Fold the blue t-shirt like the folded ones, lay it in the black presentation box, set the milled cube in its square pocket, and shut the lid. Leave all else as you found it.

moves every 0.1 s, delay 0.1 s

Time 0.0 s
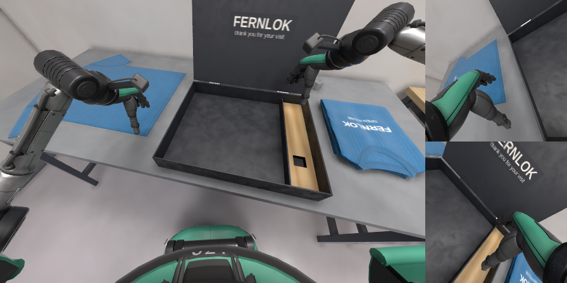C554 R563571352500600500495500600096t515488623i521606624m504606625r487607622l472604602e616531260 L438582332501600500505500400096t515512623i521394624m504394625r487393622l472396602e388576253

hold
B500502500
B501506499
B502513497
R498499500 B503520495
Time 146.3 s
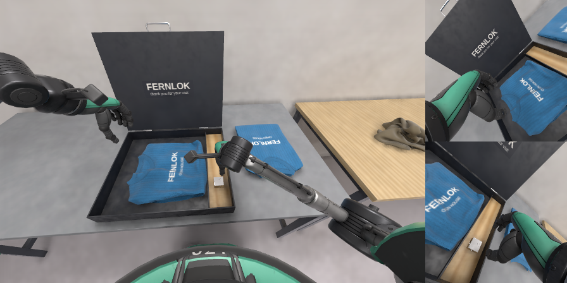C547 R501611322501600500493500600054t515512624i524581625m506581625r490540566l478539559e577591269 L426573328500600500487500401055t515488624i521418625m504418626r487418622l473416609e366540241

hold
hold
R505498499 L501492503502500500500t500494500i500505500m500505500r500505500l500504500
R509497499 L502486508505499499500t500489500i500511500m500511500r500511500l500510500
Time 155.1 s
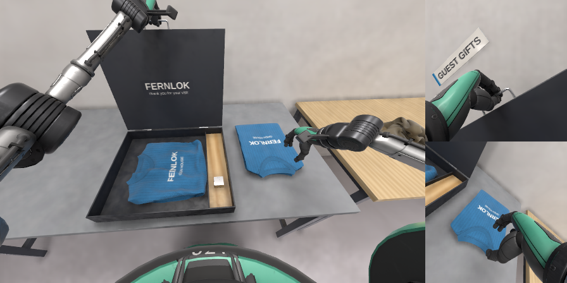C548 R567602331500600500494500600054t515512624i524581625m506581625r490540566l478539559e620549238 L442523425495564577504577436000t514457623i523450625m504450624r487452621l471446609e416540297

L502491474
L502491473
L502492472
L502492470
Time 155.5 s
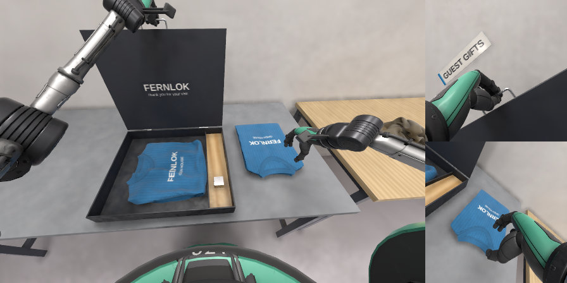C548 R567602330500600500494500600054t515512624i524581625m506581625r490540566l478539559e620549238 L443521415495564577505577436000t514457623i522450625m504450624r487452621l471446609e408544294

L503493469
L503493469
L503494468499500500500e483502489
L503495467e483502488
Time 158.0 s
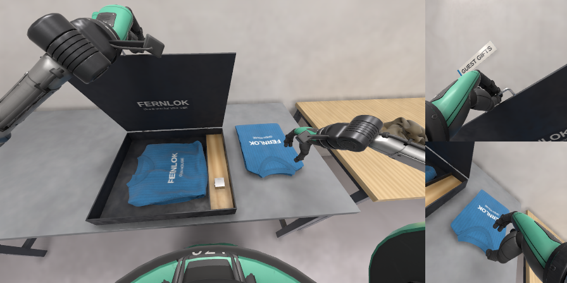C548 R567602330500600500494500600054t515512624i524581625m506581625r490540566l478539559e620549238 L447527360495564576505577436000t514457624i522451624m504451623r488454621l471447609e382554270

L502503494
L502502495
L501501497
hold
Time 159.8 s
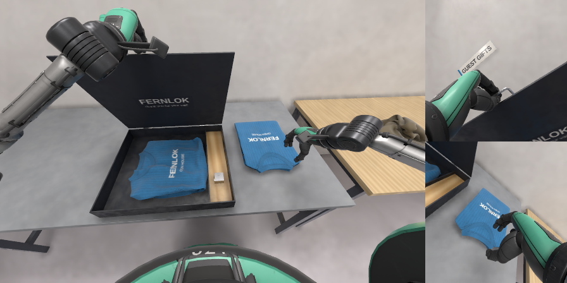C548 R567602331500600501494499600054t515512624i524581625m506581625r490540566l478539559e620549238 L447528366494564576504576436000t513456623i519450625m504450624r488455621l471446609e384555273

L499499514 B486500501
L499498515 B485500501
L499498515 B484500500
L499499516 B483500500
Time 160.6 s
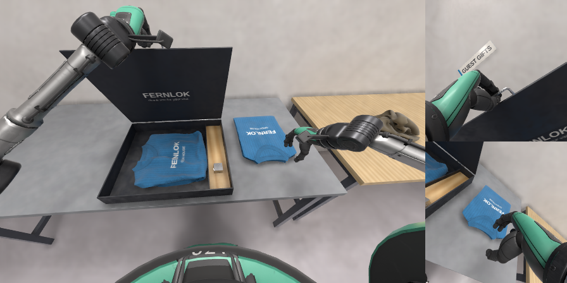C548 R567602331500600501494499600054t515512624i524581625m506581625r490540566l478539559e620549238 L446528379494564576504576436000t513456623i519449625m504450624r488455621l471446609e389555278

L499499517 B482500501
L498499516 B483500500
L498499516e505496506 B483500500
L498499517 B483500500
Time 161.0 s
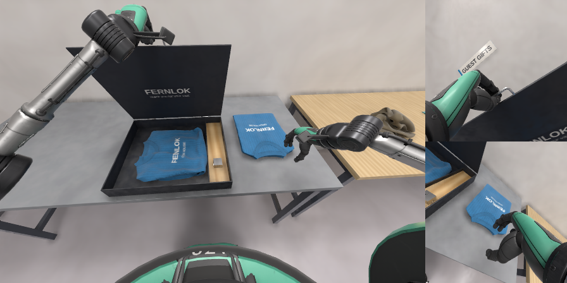C548 R566602331500600501494499600054t515512624i524581625m506581625r490540566l478539559e620549238 L446528386494564576504576436000t513456623i519449625m504450624r488455621l472446609e392555281

L498498516 B483500500
L498499515500500499500 B484500500
L498499514 B484500500
L499499513 B485500500
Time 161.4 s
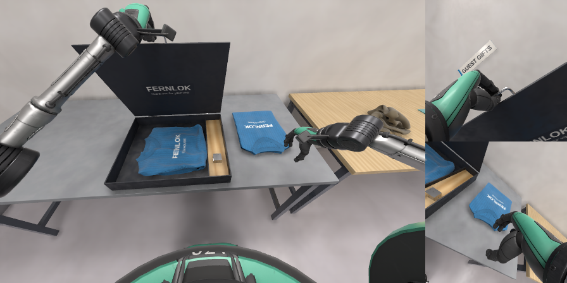C548 R566602331500600501494499600054t515512624i524581625m506581625r490540566l478539559e620549238 L445528393494565576504576436000t513456623i519449625m504450624r488455621l472446609e395553284

L498499513 B485500501
L498498513 B486500501
L498498512 B487500500
L499498510 B489500500
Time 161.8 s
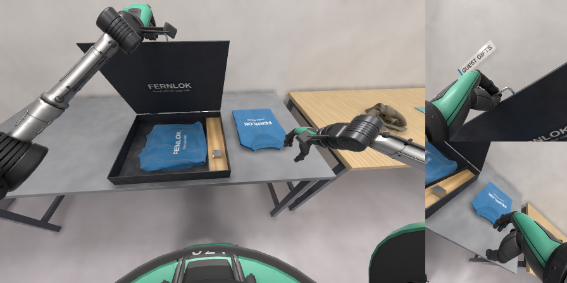C548 R566602331500600501494499600054t515512624i524581625m506581625r490540566l478539559e620549238 L445528399494565576504576435000t513456623i519449625m504450624r488455621l472446609e398552286

L499498509 B490500500
L499498508 B491500500
L499498507 B492500500
L499498505 B493500500
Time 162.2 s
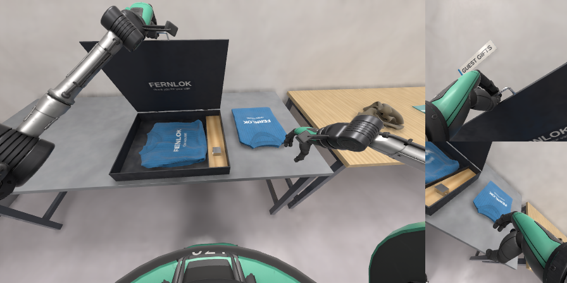C548 R566602331500600500494499600054t515512624i524581625m506581625r490540566l478539559e620549238 L445528403494565576504576436000t513456623i519449625m504450624r488455621l472446609e400552288

L499498504 B494500500
L499498503 B496500500
B497500500
L499498500
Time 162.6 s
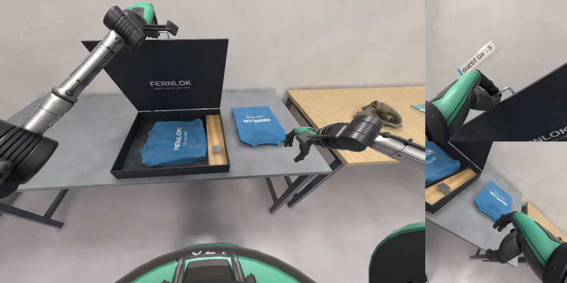C548 R566602331500600501494499600054t515512624i524581625m506581625r490540566l478539559e620549238 L445528406494565576504576436000t513456623i519449625m504450624r488455621l472446609e402551289

hold
L499498499
hold
hold
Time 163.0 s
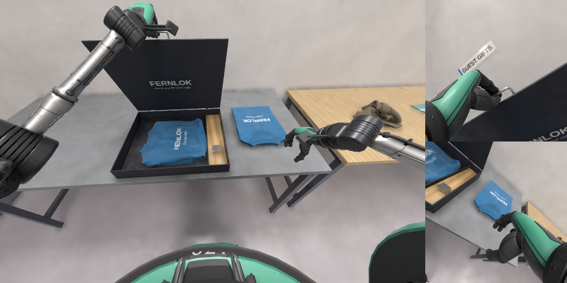C548 R566602331500600500494500600054t515512624i524581625m506581625r490540566l478539559e620549238 L445528406495564576504576436000t513456623i519449625m504450624r488455621l472446609e402551289

L500497497
L500500493
L501503489
L501505485
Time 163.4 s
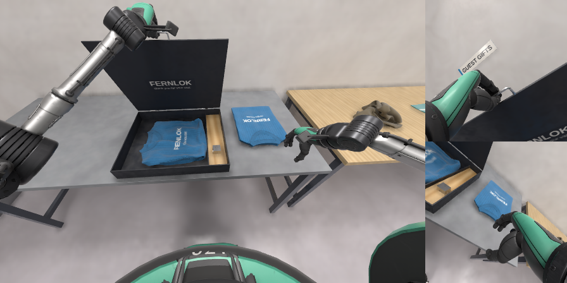C548 R566602330500600500494500600054t515512624i524581625m506581625r490540566l478539559e620549238 L445529405494564576504576436000t513456623i519449625m504450624r488455621l472446609e401551289

L501506483
L501508482
L501509481
L501509480
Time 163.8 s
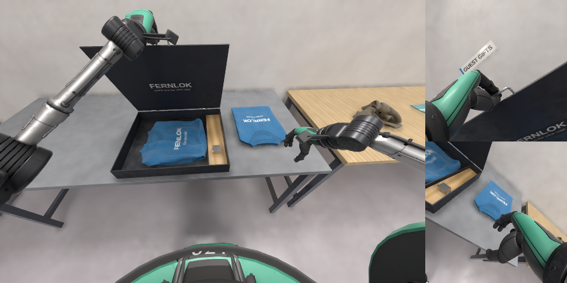C548 R566602331500600501494499600054t515512624i524581625m506581625r490540566l478539559e620549238 L445532398495564577504577436000t513456623i519449625m504450624r488455621l472446609e398555286

L501510479
L502512478
L502512477500501500500
L501514477e487506485
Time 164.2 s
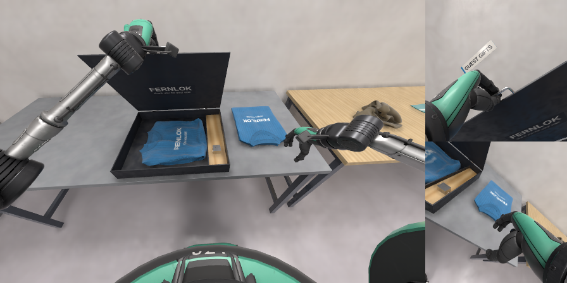C548 R567602331500600500494499600054t515512624i524581625m506581625r490540566l478539559e620549238 L446537389495564577504577436000t513456623i519449625m504450624r488456621l472446609e394559281

L502515476e488505486
L502515476e489506486
L502516477e491507486
L502516477e491506485
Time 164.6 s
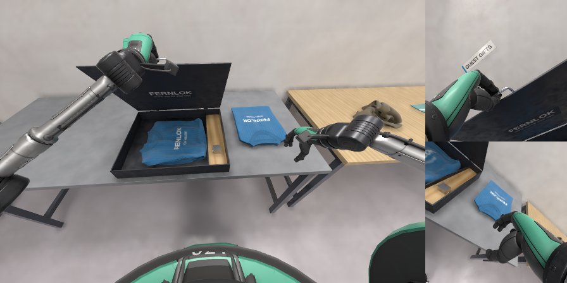C548 R567602331500600501494499600054t515512624i524581625m506581625r490540566l478539559e620549238 L447543379495564577504577436000t513455623i519449625m504450624r488456621l472447609e389561274

L502516477
L501517478
L502517480
L502516481
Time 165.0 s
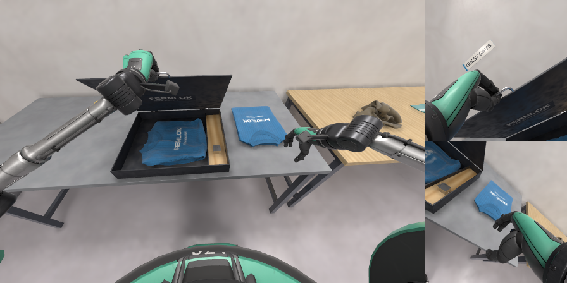C548 R566602331500600500494499600054t515512624i524581625m506581625r490540566l478539559e620549238 L447550370495564577504577436000t513455623i519449625m504449624r488456621l472447609e385564268

L501516482
L501515483
L501514485
L501513487
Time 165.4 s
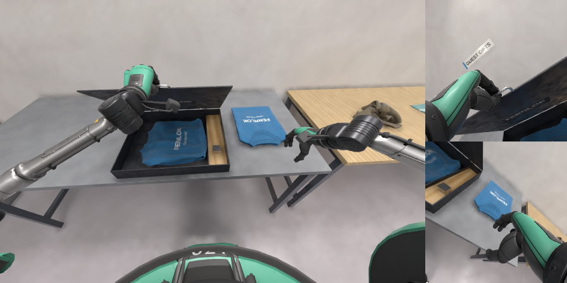C548 R567602331500600500494500600054t515512624i524581625m506581625r490540566l478539559e620549238 L448557363495564577504577436000t513456623i519449625m504449624r488456621l472447609e382567262

L501512487
L501511488
L501508491e497499495
L501504494
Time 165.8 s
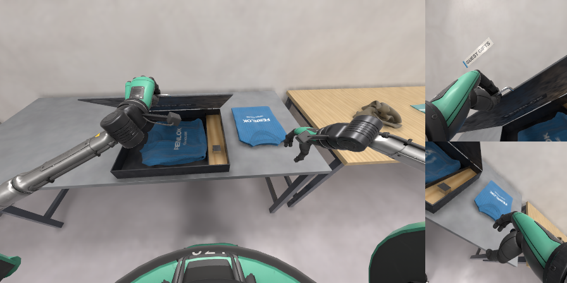C548 R567602331500600500494500600054t515512624i524581625m506581625r490540566l478539559e620549238 L448563358495564577504577436000t513456623i519449625m504449624r488456621l472447609e381568258

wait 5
L500499499
hold
hold
L501503496500499500500
L501507493
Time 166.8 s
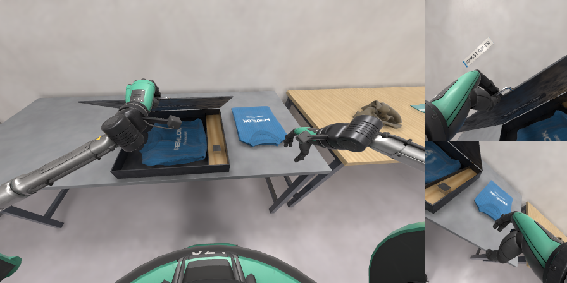C548 R567602331500600501494499600054t515512624i524581625m506581625r490540566l478539559e620549238 L448564358495564577504577436000t513456623i519449625m504449624r488456621l472447609e380568257

L501510490
L501511489
L501512489
L501514488
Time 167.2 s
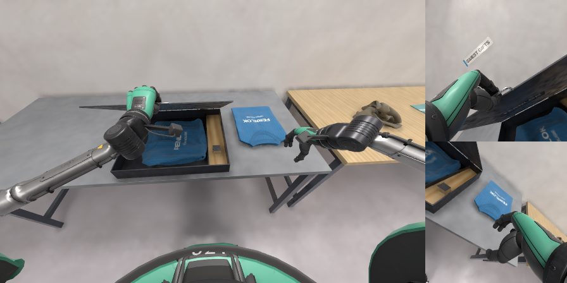C548 R567602331500600500494500600054t515512624i524581625m506581625r490540566l478539559e620549238 L448568354495564577504577436000t513456623i519449625m504449624r488456621l472447609e380569255

L502515487
L502516487
L501517487
L501519487
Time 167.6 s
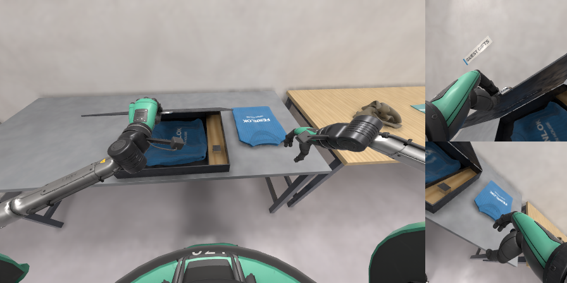C548 R567602331500600500494499600054t515512624i524581625m506581625r490540566l478539559e620549238 L449575350495564577504577436000t513456623i519449625m504449624r488456621l472446609e379570251

L501520487e498502492
L501522487e498502493
L501523487e499503492
L501524487
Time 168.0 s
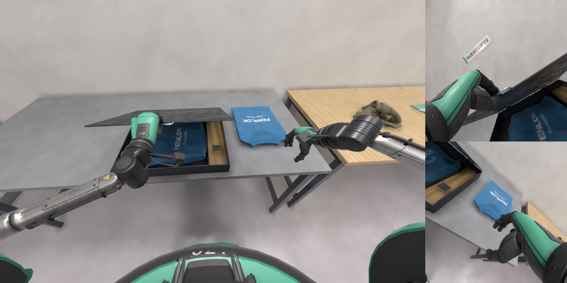C548 R567602331500600501494499600054t515512624i524581625m506581625r490540566l478539559e620549238 L449583344495564577504577437000t513456623i519448625m504450624r488456621l472447609e378571247

L501525488
L501525489t504478490
L501526490
L501526491
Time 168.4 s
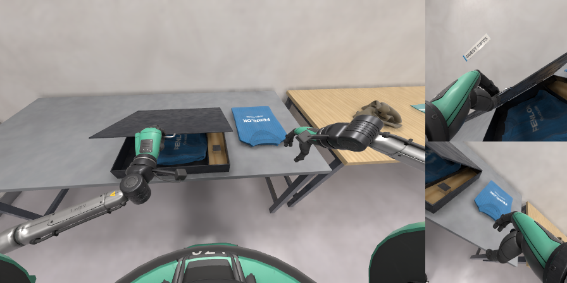C548 R567602331500600501494499600054t515512624i524581625m506581625r490540566l478539559e620549238 L449593339495563577504577437000t514457623i519447626m504450624r488456621l472447609e378573243

L500526491
L500526492
L500526494t503476489l500500501
L500526495
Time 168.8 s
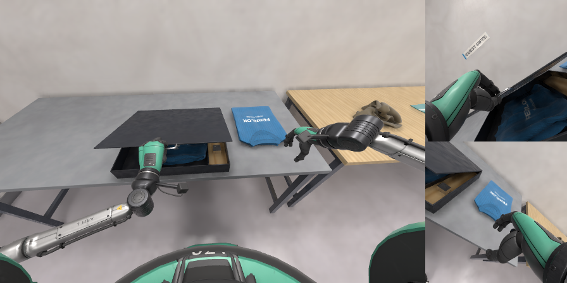C548 R567602331500600501494499600054t515512624i524581625m506581625r490540566l478539559e620549238 L450604335495563578505578437000t514458624i519446626m504451623r488455621l472447609e380576240

L500525496e504505499
L499524497i501518493l500502499e504504500
L499523498e504505500
L500523498
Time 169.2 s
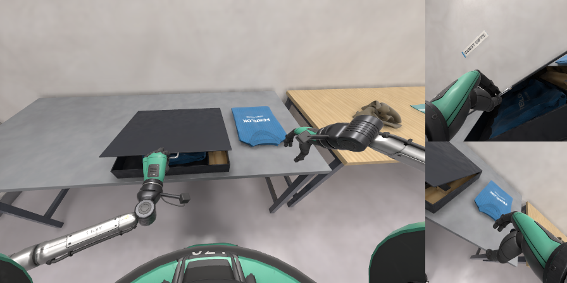C547 R566602331500600501494499600054t515512624i524581625m506581625r490540566l478539559e620549238 L450614333495563578505578438000t515459624i520444627m504452623r488455621l473448610e382579238

L501521498t499474488i496519492
L501519499
L501517499
L499516500
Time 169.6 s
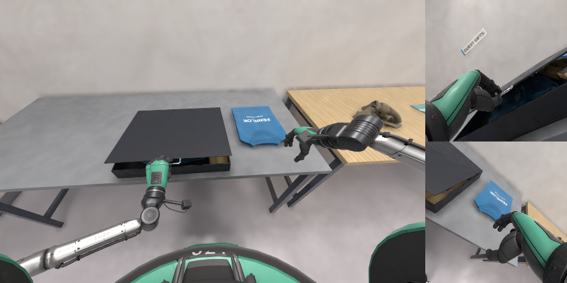C548 R567602331500600501494499600054t515512624i524581625m506581625r490540566l478539559e620549238 L450623331495563578505578437000t515460625i522443627m505453622r488454622l472449609e384582237

L498515500
L498512501
L498507501
hold
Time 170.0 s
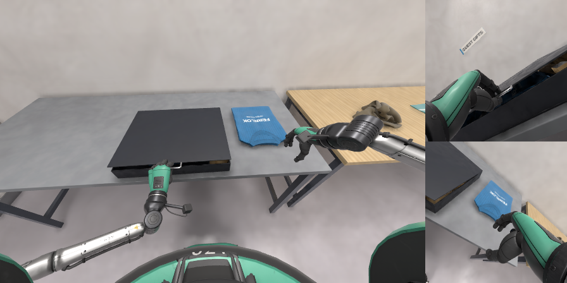C548 R567602331500600501494499600054t515512624i524581625m506581625r490540566l478539559e620549238 L451629331496563578505578437000t515461625i521442627m504453622r488453622l472449609e386584237

hold
L498500502
Lt500473488i498522491
L497501501
L497503501
L497504500
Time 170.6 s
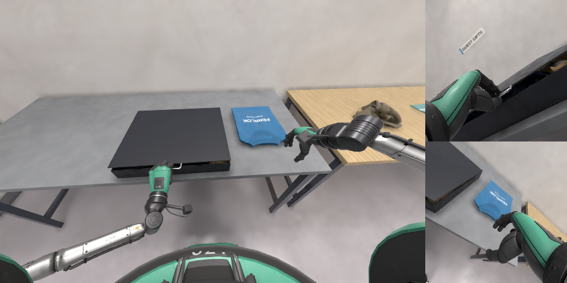C548 R566602331500600501494499600054t515512624i524581625m506581625r490540566l478539559e620549238 L451630331496563578504578437000t513461625i519442627m504452623r487453622l472449609e386584237

L497504500
L496504499
L496504499
L497504499
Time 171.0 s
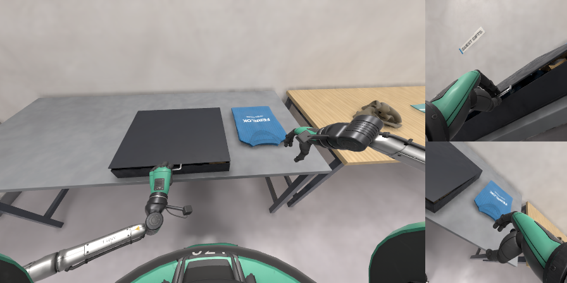C548 R566602331500600501494499600054t515512624i524581625m506581625r490540566l478539559e620549238 L450632330496563578504578437000t513461625i518442627m504452623r487453622l472449609e386585237

L498504500
L497504500
L497504499
L497505499
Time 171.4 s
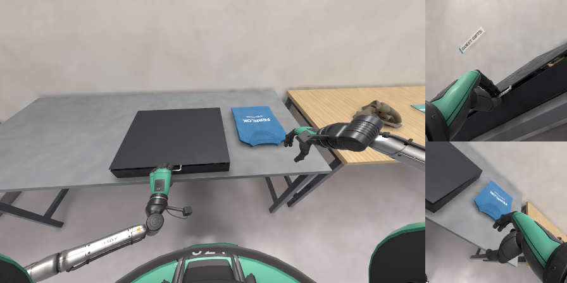C548 R566602331500600501494499600054t515512624i524581625m506581625r490540566l478539559e620549238 L450634330496563578504578437000t513461625i518441627m504452623r487453622l472449609e387585237

L497505499
L497504499
L497504499
L498504500
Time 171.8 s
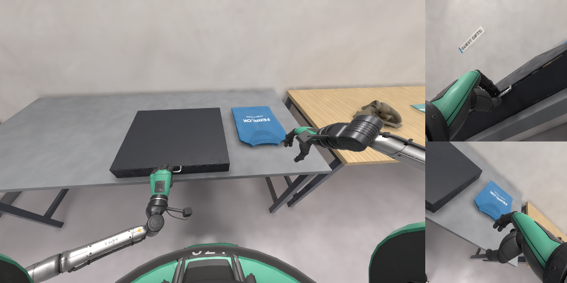C548 R566602331500600501494499600054t515512624i524581625m506581625r490540566l478539559e620549238 L450636330496563578504578437000t513461625i518441627m504452623r487453622l472449609e387586236

L497506500
L498499500498499500500t505473488i502522492r501504498
hold
hold
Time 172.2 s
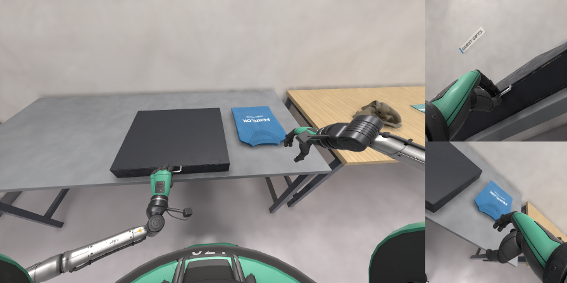C547 R566602331500600501494499600054t515512624i524581625m506581625r490540566l478539559e620549238 L450636330496562578504578438000t513460625i518440628m504451623r487452622l472449609e387586237

hold
hold
hold
L501500500497500501500
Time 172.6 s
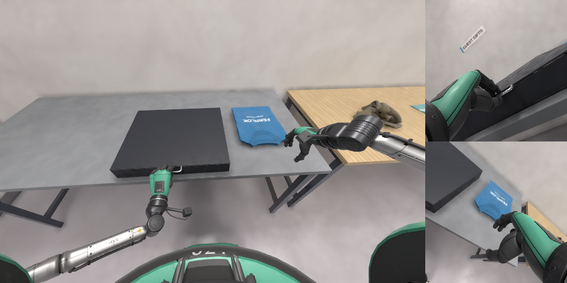C548 R567602331500600501494499600054t515512624i524581625m506581625r490540566l478539559e620549238 L450636330496563578505578438000t516461625i521441628m504452623r487452622l472449609e388586236

L501501500t500473487
L501502500
hold
L502503499
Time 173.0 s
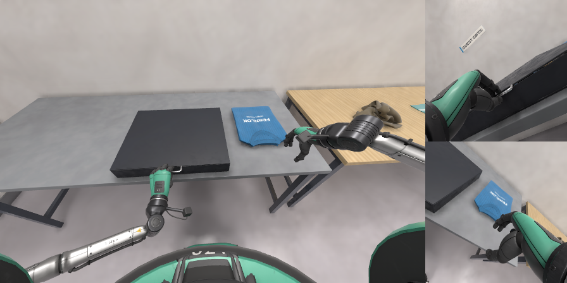C548 R567602331500600501494499600054t515512624i524581625m506581625r490540566l478539559e620549238 L450636330495563578505578437000t516461625i521440628m504452623r487452622l472449609e388586237

L502504499
hold
hold
L500499500500500500500t500475489i499523491r501506497
